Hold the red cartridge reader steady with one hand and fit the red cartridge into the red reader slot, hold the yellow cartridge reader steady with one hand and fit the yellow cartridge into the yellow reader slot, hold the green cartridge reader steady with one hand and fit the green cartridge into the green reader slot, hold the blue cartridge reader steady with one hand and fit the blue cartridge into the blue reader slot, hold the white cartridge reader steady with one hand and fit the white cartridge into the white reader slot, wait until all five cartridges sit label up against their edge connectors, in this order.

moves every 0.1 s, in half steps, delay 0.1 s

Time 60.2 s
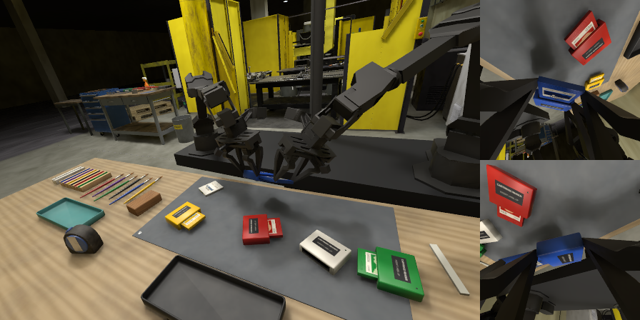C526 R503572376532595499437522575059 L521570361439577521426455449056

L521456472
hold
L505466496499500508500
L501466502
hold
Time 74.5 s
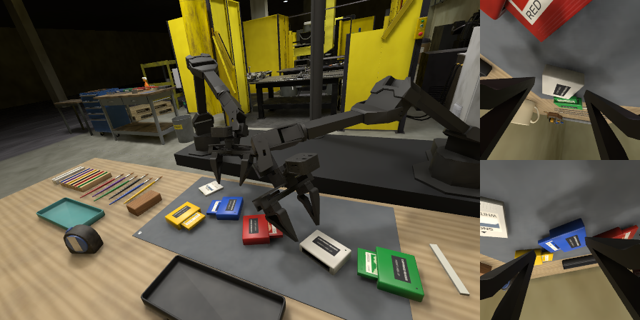C526 R483583386474579444591500458066 L530592334538581455579497561066

R459476588497572500500 L499506496
R457496582500568503500 L499498498500500503500
R460516571501562504500
R468524546501540504500
R477530519
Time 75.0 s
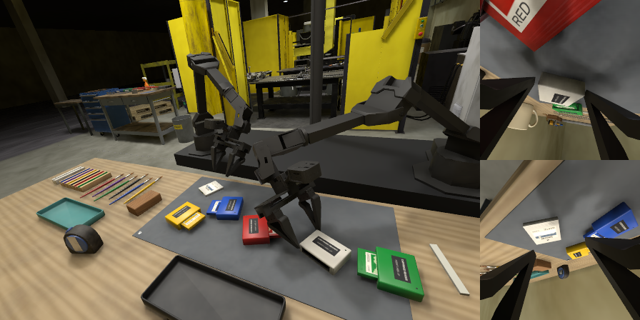C526 R474585403449579465558501418066 L530595334537581455579498562066

R487522503
hold
hold
hold
hold
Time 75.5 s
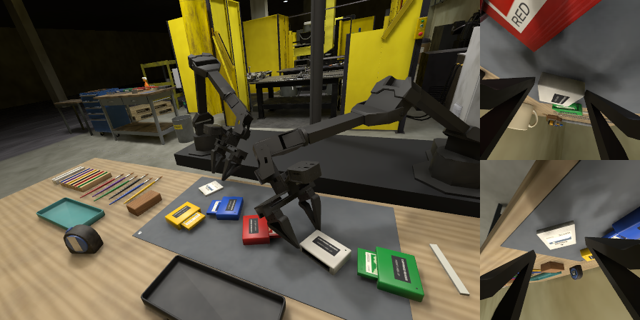C526 R473588404448579467556503417066 L530595334538581455579498562066

R495508497
R490522495497500503500
R489532493
R489534493
R492526494
R493518495
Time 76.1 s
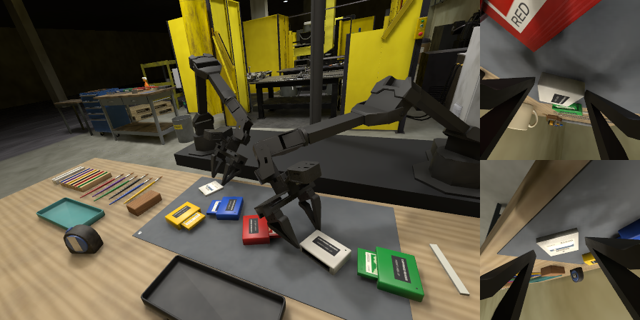C526 R472594404447578467556503417066 L530595334538581455579498562066

hold
R497502497
R497498497
hold
R497496497499498498460 L497488497498500501460
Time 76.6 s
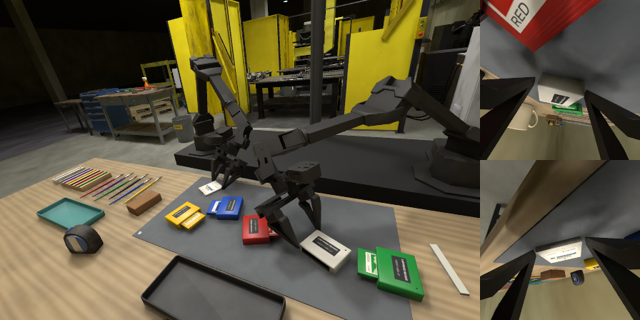C526 R471596404447578467556503417066 L530595334538581455579498562066

R497496497499498498460 L497488497498500501460
R497496497499500498460 L497488497498500501460
R497496497499500498490 L497488497498498504490
R497490497499500498490 L496482495498498504490
R505460496497500497490 L489452493497500508490
R510428494496496495500 L485418492496502511500
R522406489498478491500 L486402496496506511500
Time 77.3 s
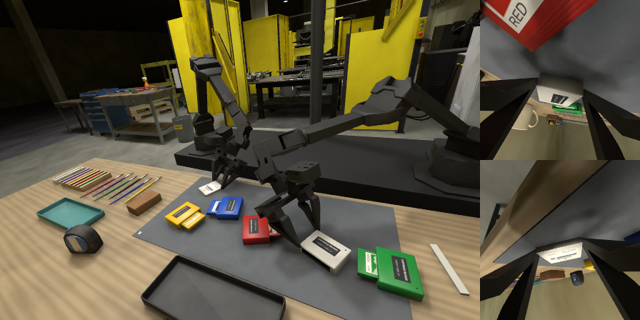C526 R471596404447578467557504418056 L530594334538581455579497561059

R537398479497458487500 L493398504497510508500
R552414471500440484500 L497406515496520511500
R559430468501428483500 L501420528495532512500
R563438462501426483500 L506438537495542512500
R561438458500426482500 L507452542495546512500
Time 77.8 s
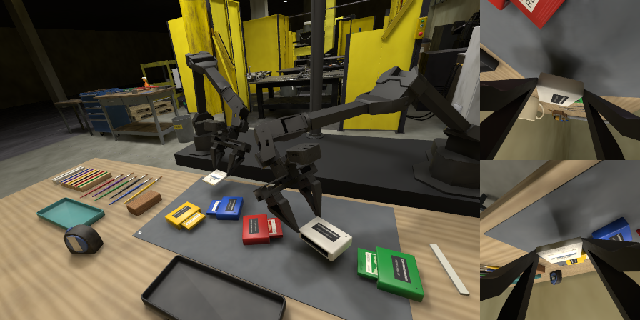C526 R479583401466583456583504444056 L530585336532581451586498551059

R560440457497428484500 L511456543496548511500
R560440454494430487500 L512458542496550511500
R559454458491432489500 L514458541495552510500
R557468462492434491500 L512460542495552510500
R554474462488438492500 L514460544496552511500
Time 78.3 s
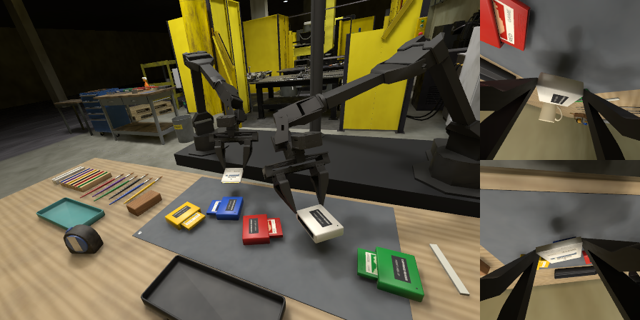C526 R490579395496587450600501495056 L533583345512581443598500520059

R553476463485442492500 L512462542496552511500
R551478464485446492500 L514462544496552511500
R548478467484450490500 L514462544498552510500
R545478470482456489500 L512464548498552510500
R539480469484460487500 L509466548498552510500
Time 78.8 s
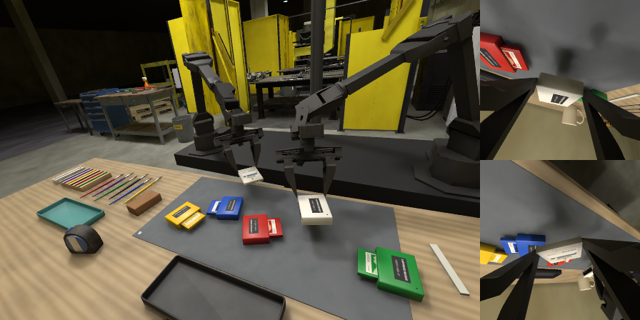C526 R500578390521583449592500538056 L537582354489581442599501483059

R538478470484462487500 L511468546498550510500
R535476470485464489500 L511468546498552510500
R536476472487464488500 L512466545499552511500
R540476473487464488500 L511464543499550511500
R548478467490470488500 L507466536499542511500
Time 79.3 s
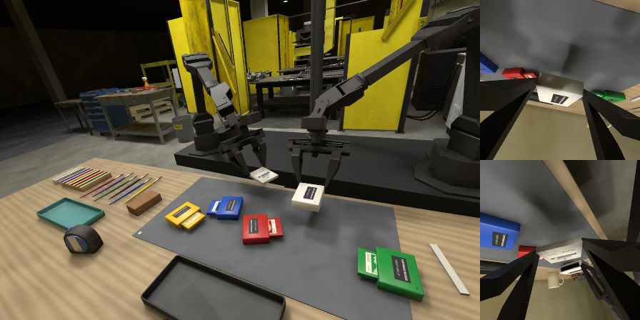C526 R508578386540578452576501565056 L540580364468580450586503450059

R556480460492478491500 L503468529499532511500
R550482460
R541484465 L498474510499510508500
R530482474
R522482479 L497474503
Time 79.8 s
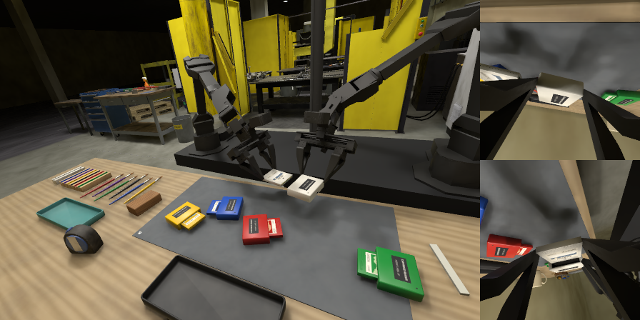C526 R516578381549575456568500574056 L542579368458580456577505436059

hold
hold
R508480491
R508478491497500497500
hold
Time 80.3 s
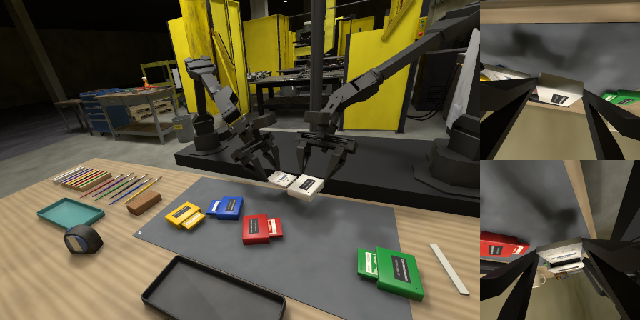C526 R517579379549575456567500574056 L542579368458579456577505436059

hold
R507478486495498497500
R507478481
R509476477493496495500
R509476477
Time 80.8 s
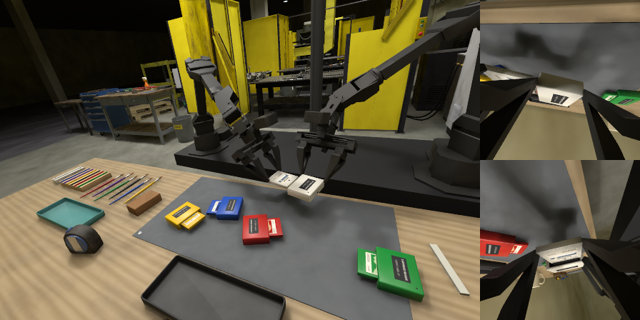C526 R518578378550575456566500575056 L542579368458579456577505436059

R509476479495498497500
R510478484
R511478485
R513478484
R517478483
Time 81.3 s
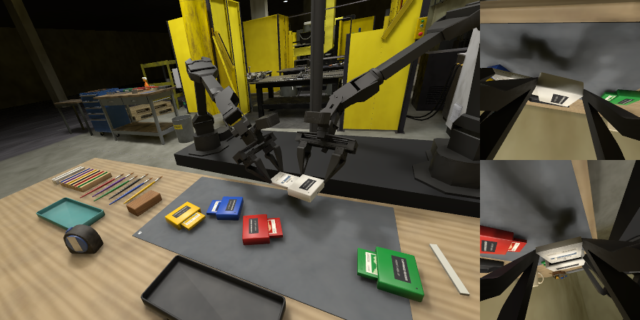C526 R519578376550575456566500576056 L542579368459579456577505436059

R521476482
R527476482 L490474513
R534474481 L487472522499508508500
R538472483495500494500 L485472529501510510500
R542472485 L481472537
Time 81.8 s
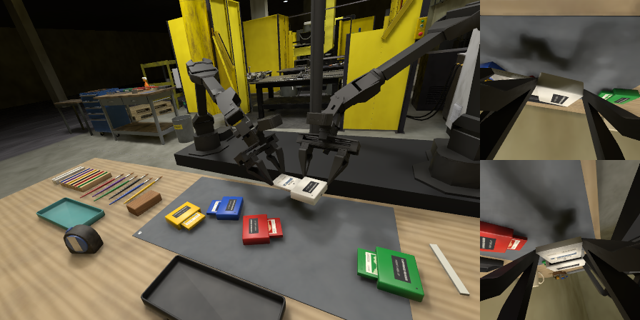C526 R520578373549575456566501575056 L543580365460580454579504438059

R542472491 L480472544502514512500
hold
L476470552502516512500
L475468553
R537466503 L476468552
R520458514496502493500 L476468546501514510500
R504450526 L480470541501512510500
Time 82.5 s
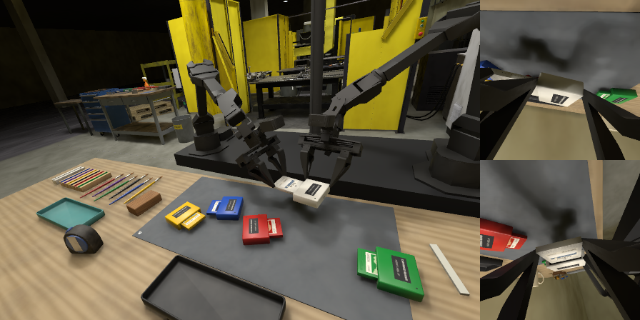C526 R520579372549575456565501576056 L543580364461580454579503439059

R486448536495502494500 L480470538
R472448535492500497500
R465448524
R468452514
R478458508
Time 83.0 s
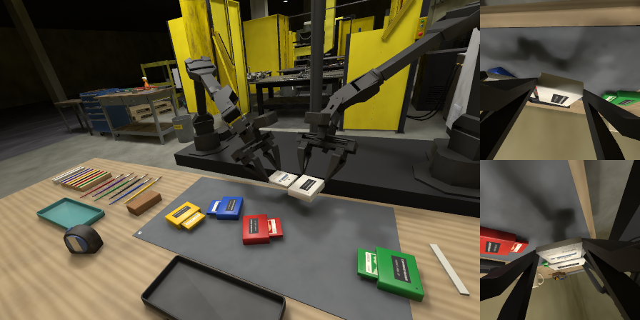C526 R516577379550575457566500576056 L542580368458580456576504435059

hold
hold
hold
R505468490493500498500
R512476487
R515478484496500498500
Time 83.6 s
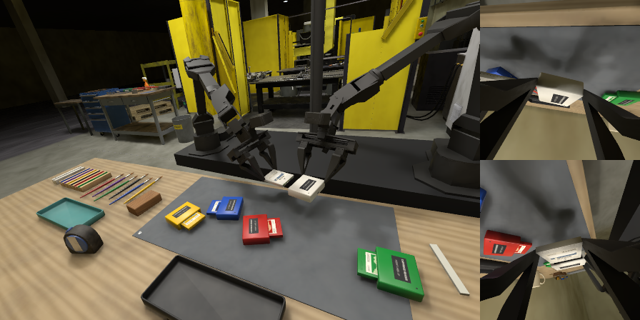C526 R515577379549575457566500575056 L542580369458580456576504435059

R518482484
R515484487
R512484490
R509482489
hold
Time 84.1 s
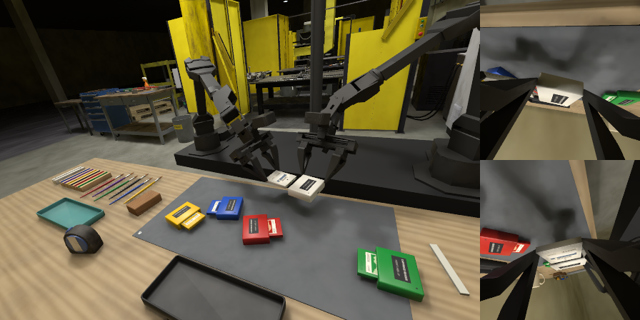C526 R516578378549576457566500575056 L542580368458580456576504435059

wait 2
R513480491495500497500
R518480487493502495500
R522482486
R521482487493504495500
R517482489
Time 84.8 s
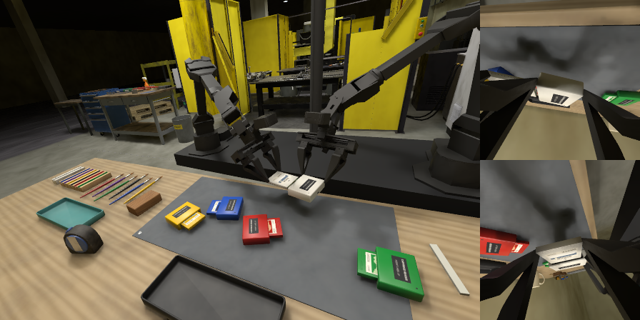C526 R518578377550575456566500575056 L542580368458580456576504435059

R514482488495500497500
R512480487
R514478485
R517476486
R522476486
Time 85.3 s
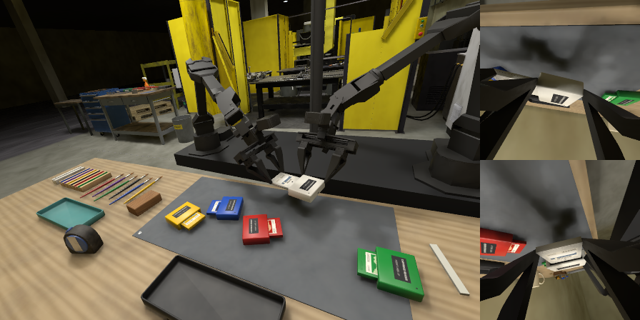C526 R519579376550575456567500574056 L542580368458580456576504435059

R528476484 L488472508
R531476481 L488470510501504507500
R533476483 L485470513502504509500
R530474482495498497500 L485472513501504510500
R524474488 L483470511501504510500
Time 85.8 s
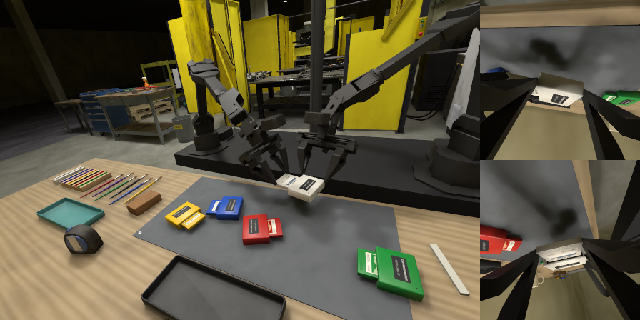C526 R523579374550575456567499574056 L542580369458580457576504435059

hold
hold
hold
R537462500494498492500 L476470531501512510500
R561450503494496487500 L468468551500520513500
R583442508493494482500 L459466575502528514500
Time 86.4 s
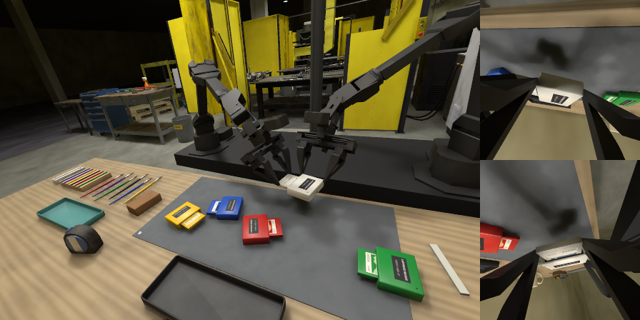C526 R524578373550575456567499574056 L542580369457580457575505435059

R602438515492492481500 L454464594503536516500
R605438518 L455464601
R600440522 L458464599
R575448517491492489500 L469470574499524511500
R549456508490492495500 L479474547499514508500
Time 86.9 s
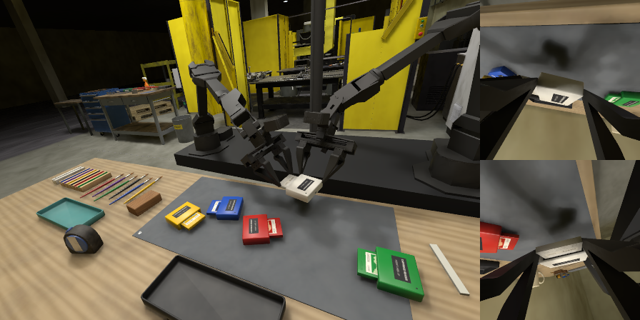C526 R524578371551574456568497573056 L541580369456579458575506434059

R521466500493494501500 L493480519498504504500
R500472494493496504500 L506486498498496501500
R502472493 L504486499
R506470495 L498484504498500501500
R508470494 L495484504500502503500
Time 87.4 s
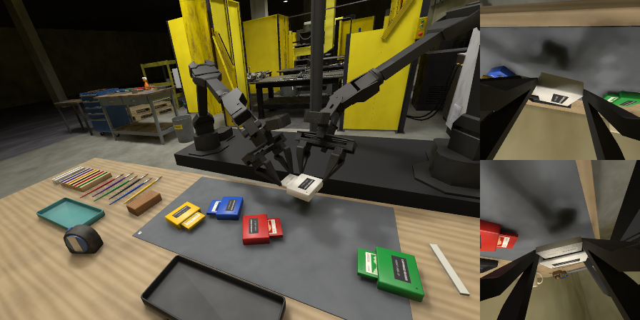C526 R525578372550575456567499574056 L542580369457579457576506435059

hold
hold
R505468493495500497510
hold
hold
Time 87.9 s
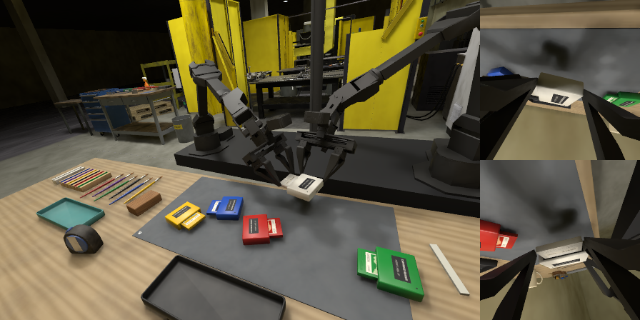C526 R525578372549575456567499575066 L542580370457580457576505435059

hold
R502466493493500495500
R493458501
R481450508
R470448518492502497500
R463440521492502497500 L492482497500498506500
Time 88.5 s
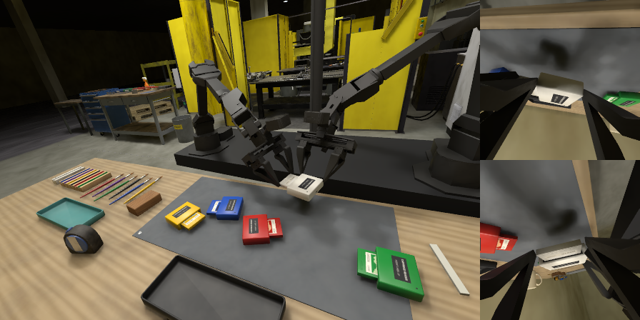C526 R523578374550575457566499575066 L542580370457580457576505435059

R461442528494502500500 L486486480501478504500
R457442536497500503500 L478488459502454506500
R455436543501500507500 L470492437503434503500
R452428549506502510500 L469494424501422502500
R452422552508502512500 L468494419502420499500
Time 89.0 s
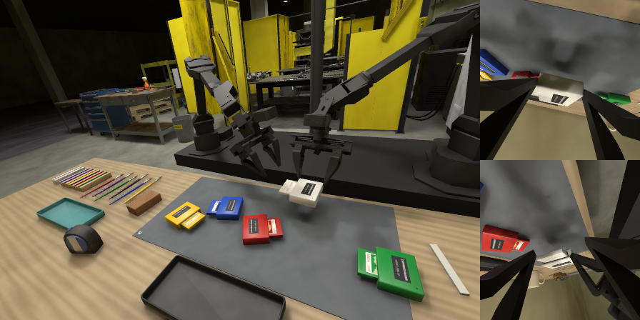C526 R514572383545580460567499574066 L538581360476580446594506467059

R452422552508500512500 L468494422500418497500
R461430544506498510500 L468494422500420497500
R470440533504500507500 L469494424500420497500
R481452521 L471492422502420499500
R491460511496500501500 L471490422502420499500
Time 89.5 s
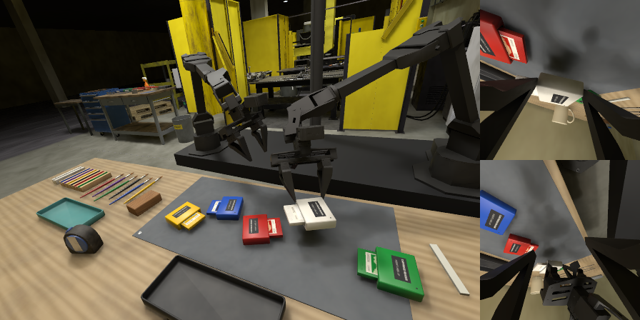C526 R508565390540585466566498575066 L534583347508581442598502517059

L469490427502424499500
L470496437502432499500
L477516454502448499500
L484536472500464500500
R498468501 L490546488500482500500
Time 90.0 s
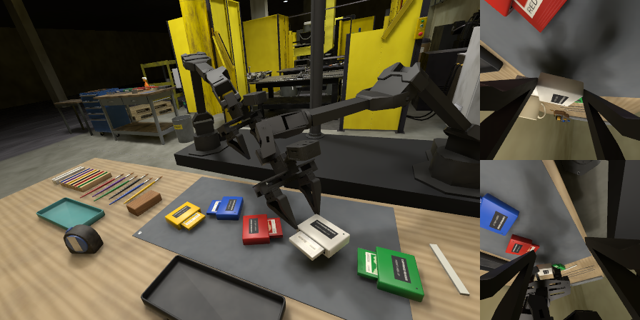C526 R508565390539586467566499575066 L529589335536581454581498559059

L492544497
L494530500498498501500
L496516498
hold
hold
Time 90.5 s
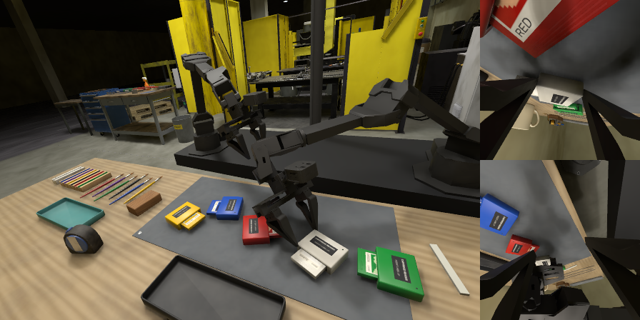C526 R508565390539586467566499575066 L529595335537580454580498560059

hold
L497498500500500503510
hold
L499496498
L499492498
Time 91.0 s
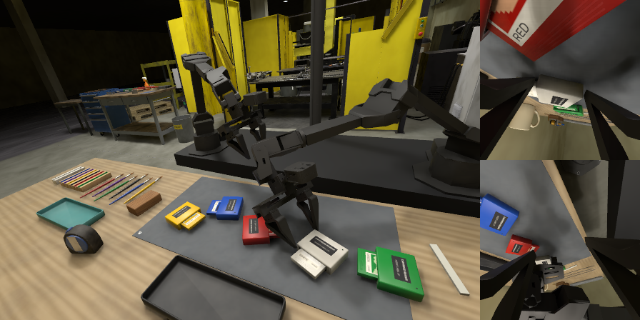C526 R508565390539586467566499575066 L529596335537580454580497560066

L494468500500500506500
L486424499498502510500
L490390503500502513500
L503372510505500515500
L529364515510498518500
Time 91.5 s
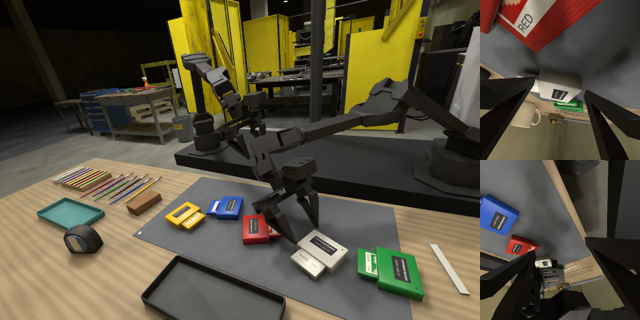C526 R508565390539586467566499575066 L529587336536582455580497560066

L558368516515498521500
L584376512521498524500
L599378508523498527500
L607378508523498527500
L607382511523500527500
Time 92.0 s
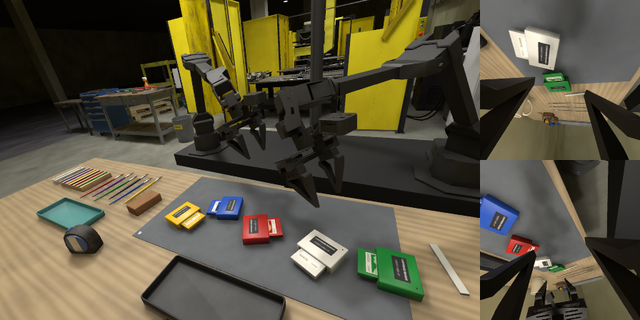C526 R508565390539586467566499575066 L547567339526592470580497560066

L595392516519500526500
L580404516515502521500
L557426512510502518500
L533448508
hold
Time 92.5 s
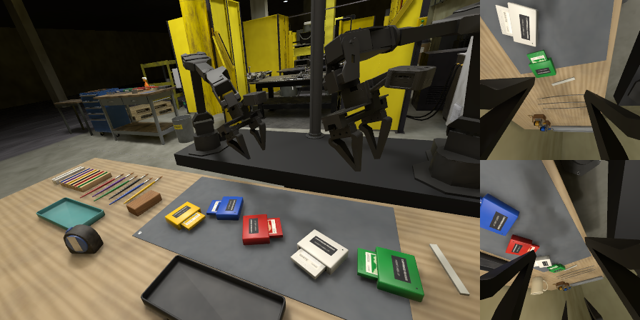C526 R508565390539586467566499575066 L559555341517596478581499559066

hold
hold
hold
hold
hold
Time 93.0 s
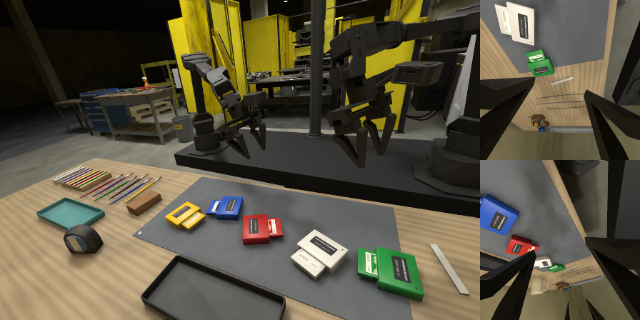C526 R508565390539586467566499575066 L560554341517596479581499559066

hold
hold
hold
hold
hold
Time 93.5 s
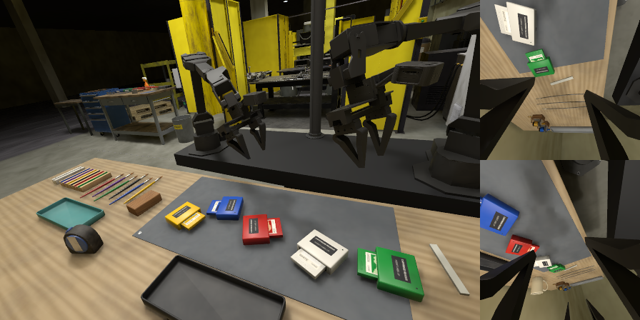C526 R508565390539586467566499575066 L560554341517596479581499559066

hold
hold
hold
hold
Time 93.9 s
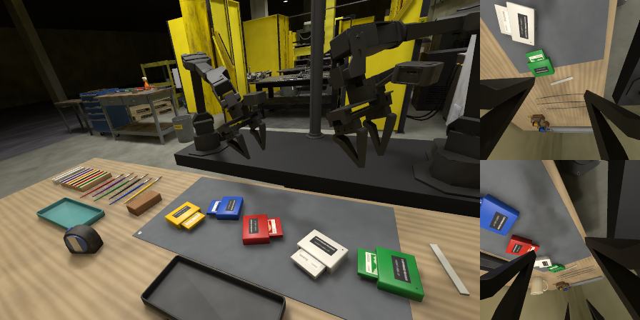C526 R508565390539586467566499575066 L560554341517596479581499559066

hold
hold
hold
hold
hold
hold
hold
hold
hold
hold
hold
hold
hold
hold
hold
hold
hold
hold
hold
hold
hold
hold
hold
hold
hold
hold
hold
hold
hold
hold
hold
hold
hold
hold
hold
hold
hold
hold
hold
hold
hold
hold
hold
hold
hold
hold
hold
hold
hold
hold
hold
hold
hold
hold
hold
hold
L503478500
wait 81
done
